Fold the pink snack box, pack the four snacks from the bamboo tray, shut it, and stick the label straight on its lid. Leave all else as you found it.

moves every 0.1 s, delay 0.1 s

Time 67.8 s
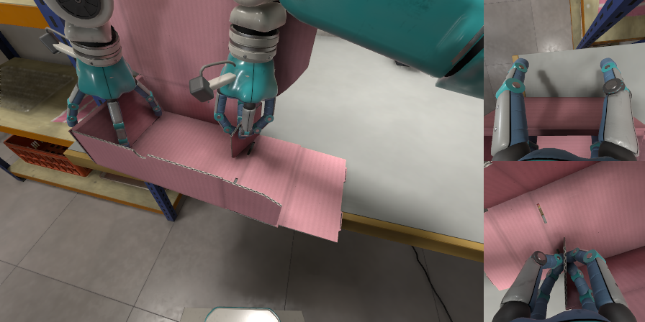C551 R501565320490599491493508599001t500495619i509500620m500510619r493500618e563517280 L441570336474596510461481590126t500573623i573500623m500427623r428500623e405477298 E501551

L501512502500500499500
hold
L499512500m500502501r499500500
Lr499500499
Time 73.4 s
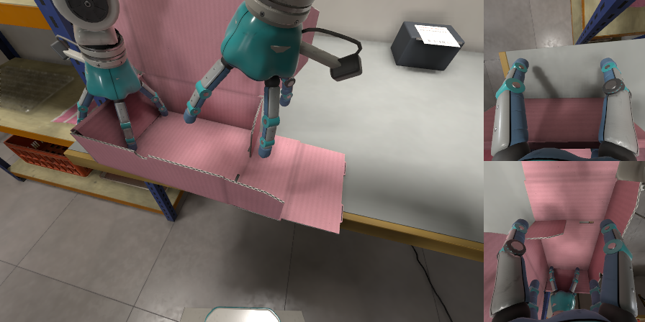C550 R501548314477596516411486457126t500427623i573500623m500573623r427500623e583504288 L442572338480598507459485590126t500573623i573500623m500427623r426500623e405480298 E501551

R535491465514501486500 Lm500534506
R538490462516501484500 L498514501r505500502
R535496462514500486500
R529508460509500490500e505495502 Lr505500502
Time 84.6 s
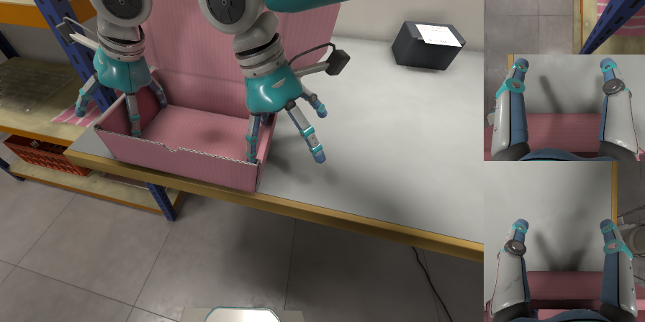C551 R522566320539592490420528447126t500427623i573500623m500576622r424500622e561493293 L445568340461591510454471584126t500573623i573500623m500428623r426500623e415478301 E501551

R550500519500491497500m500477506 L531499494500492502500r504500502
R550500520500491498500m500477506r516500505 L532498493500491502500m500513504
R550500520500491498500r514500504 L534498493500491502500r504500501
R549500519500490497500 L534499493500492502500
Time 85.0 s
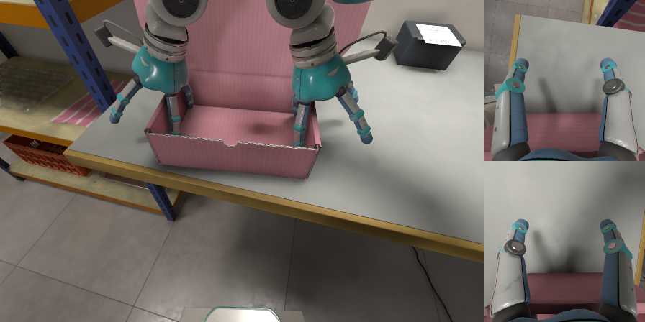C551 R541567328540592495428528437126t500427623i573500623m500572623r427500622e575490295 L461568337460591504443471577126t500573623i573500623m500428623r427500623e428482301 E501551

R548500519500490497500 L533500492500492502500
R543500517500492498500 L529499493500493502500
R529499510500496498500 L515499496499496502500
Rr515500505 L501499498
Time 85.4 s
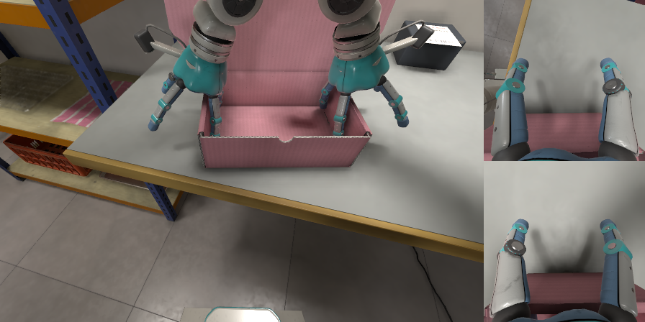C551 R556567336540592500436528428126t500427623i573500623m500572623r427500622e586487294 L476568335459591499434471569126t500573623i573500623m500427623r427500623e442486300 E501551

R508499501
L494499499500501502500
Rm500481505 L494499499
hold
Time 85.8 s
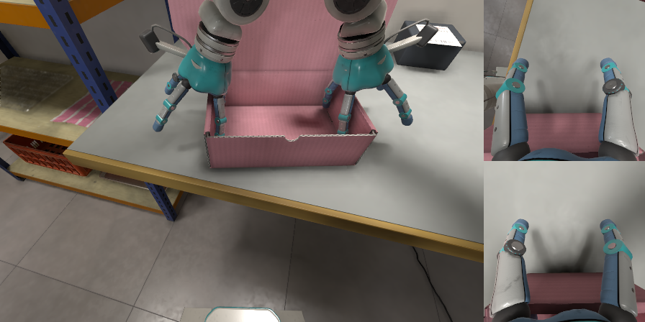C551 R557567336540592501437528428126t500427623i573500623m500572623r427500623e587487294 L477568334459591499433471569126t500573623i573500623m500427623r427500623e445486299 E501551

Lm500514505r504500502
R505500500 L495500499
R499502499500500500500r516500505 L501501499500501500500e503499500
R493503498500500503500m500482505 L506502498500501496500e500499500
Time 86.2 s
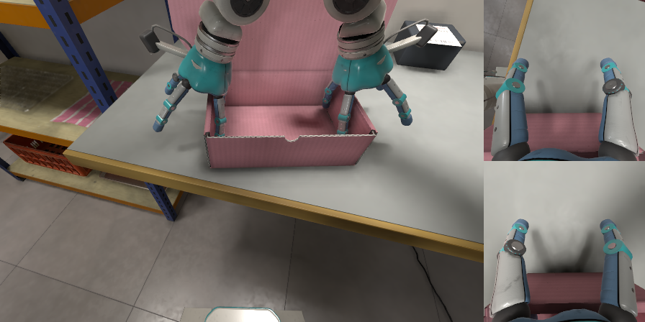C551 R557567336540592501437528428126t500427623i573500623m500571624r428500623e587487294 L477568334459591499433471569126t500573623i573500623m500428623r427500623e445486299 E501551

R492501497500501509500 L508501497500501490500e486498502
R493493497500501513500m500492502r505500502 L507493496500501487500m500507502r499500499e476493505
R495475496500500510500m500499501r493500499 L504474496500501490500m500502501r498500499e476482508
R498458497500500505500m500510498r488500497 L502457497500501494500m500493498r497500499
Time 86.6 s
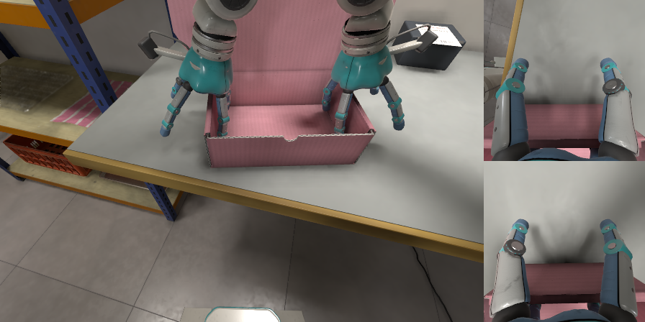C551 R554566335527596500433519428115t500427623i573500623m500556628r441500628e591487293 L480567333472596499430480569120t500573623i573500623m500439627r430500624e440485300 E501551

R503454496500500504500m500515496r488500496 L496453496500501496500m500489496r498500499
R510461496500500505500m500514496 L490461495500500496500m500490496
R518479497 L482479496m500493497
R521495499m500505498 L479494498
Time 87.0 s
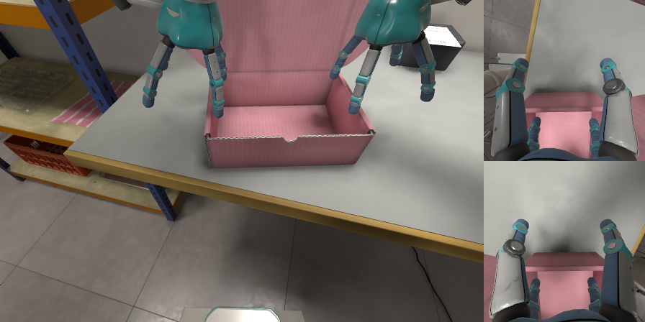C551 R556549334521598501432515428126t500427623i573500623m500570625r429500624e600478292 L478551332479598500430485569126t500573623i573500623m500430624r428500623e429474303 E501551

R513501499 L486500499
Rm500501499
hold
hold
hold
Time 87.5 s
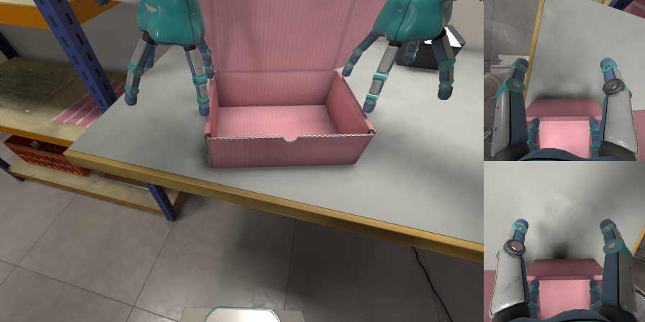C551 R561550334521598500432515428126t500427623i573500623m500573623r428500624e605477290 L473551332479598500429485569126t500573623i573500623m500428623r428500623e423473303 E501551

hold
R500498498 L501498498
R500497497 L501497498
hold
L500498499500500499500
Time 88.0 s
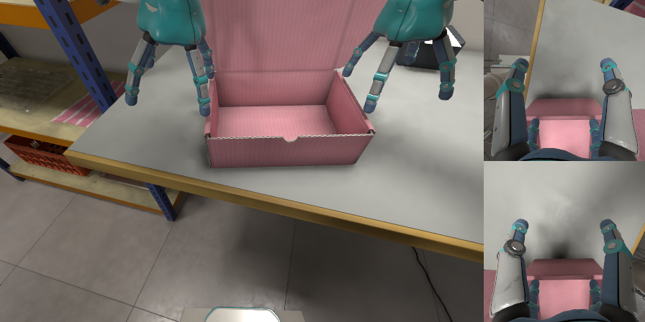C551 R561549333521598500432515428126t500427623i573500623m500573623r427500624e605477290 L473550332479598500430485569126t500573623i573500623m500428623r428500623e423473303 E501551

hold
hold
R500504504500499500500 L500504501500499500500
R500509508500498500500 L500510503
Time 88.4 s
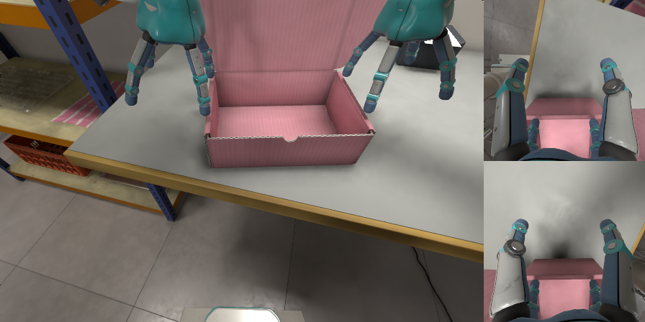C551 R561549334521598500432515428126t500427623i573500623m500573623r427500624e605477290 L473550332480598499429486569126t500573623i573500623m500428623r428500623e423473303 E501551

R499512506 L500512503500499500500
R500512502 L500511501
R501515500e496505501 L499515500
R501518500 L499518500e507508500
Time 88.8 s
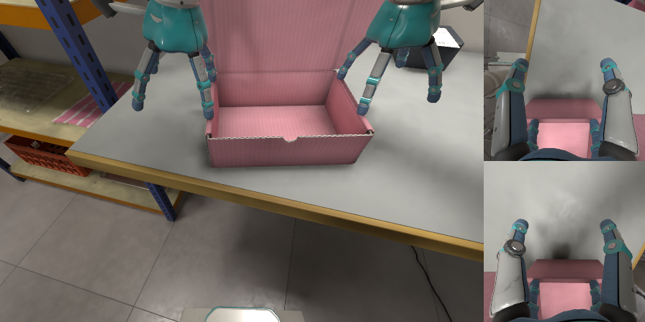C550 R560553337519598502433514427126t500427623i573500623m500574623r427500623e603479292 L474554334481598500428487568126t500573623i573500623m500426623r427500623e424476303 E501551

R501517499 L498517499r501500501
R501517499m500498501 L499516499
L499516499m500503502
R501516499
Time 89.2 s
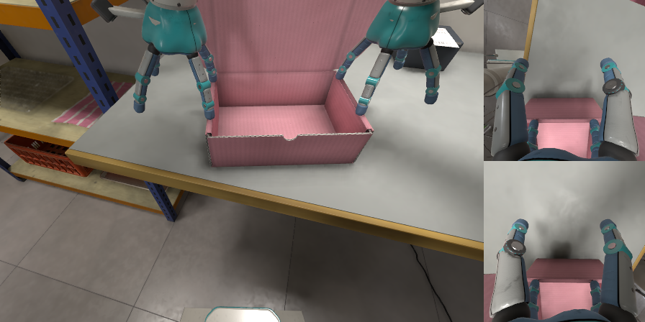C550 R560553337517599502433513427126t500427623i573500623m500574622r427500623e604479292 L474554334484599500428488568126t500573623i573500623m500425622r427500623e423475304 E501551

R501513499m500497502 L499513499m500504502
R501500499 L499500499r502500501
R501487499m500496502 L499487499
R501486500 L499485500m500504502
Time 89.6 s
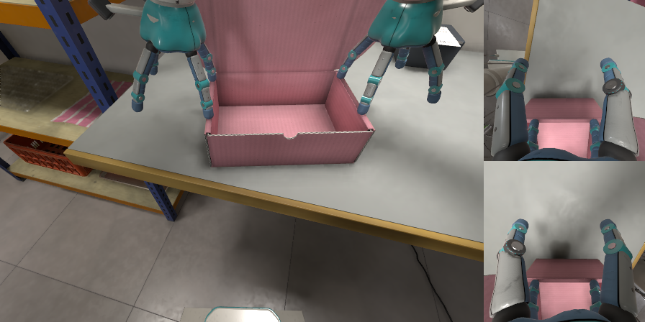C551 R561552336518598501433513427126t500427623i573500623m500573623r427500623e604478290 L473553333483599499428488568126t500573623i573500623m500427623r427500623e422475302 E501551

R500490498m500499500 L500490498m500501500r501500500
Rm500501499 Lm500499500r499500500
Rm500502499 Lm500498499
hold
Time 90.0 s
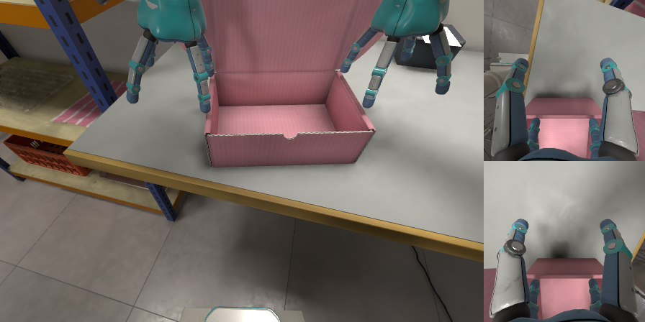C551 R561549336521598501433514427126t500427623i573500623m500571624r427500623e603476291 L473550333480598499428486568126t500573623i573500623m500429624r428500624e423472303 E501551

hold
R497480486t500509500i492500500m500492500r508500500 L495483489t500491500i492500500m500508500r509500500
R494463472t500512500i488500500m500488500r512500500 L491472481t500488500i488500500m500512500r513500500
R489461460t500511500 L493477485r511500499
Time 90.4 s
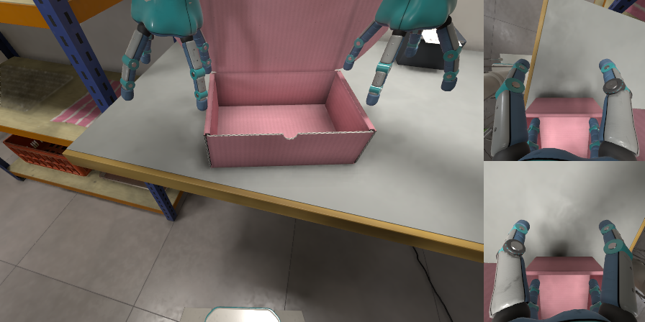C551 R560544332521598500433515427123t500432624i569500624m500568624r431500624e604475290 L472546330480598499428486568124t500569624i569500624m500432624r431500624e422471302 E501551

R485469452t500507500i494500500r506500500 L497492493t500492499i490500499m500509499r509500499
R484475449t500507502i487500502m500487502r513500502 Lt500494499i489500499m500510499r510500499
R484475449t500497500i498500500m500498500r502500500 Lt500494500i489500500m500511500r511500500
R484474448t500499499i499500499m500499499r502500499e501488500 Lt500494500i488500500m500511500r512500500
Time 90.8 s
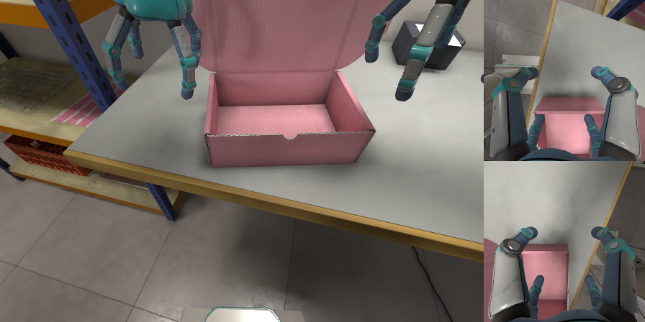C551 R554531312521598501433515427101t500442625i557500625m500557624r443500625e610468288 L471543328480598499428486568099t500557623i555500623m500445623r445500623e418467302 E501551

R485476451t500500498e495487503 L500498498t500493500i487500500m500512500r512500500
R491485470t500506500i492500500m500491500r508500500 Lt500493500i488500500m500512500r512500500e500498500
R497495489t500522499i469500497m500469497r530500497 Lt500492500i488500500m500512500r512500500
Rt500501500i501500500m500501500r498500500 Lt500492500i495500500m500510500r507500500
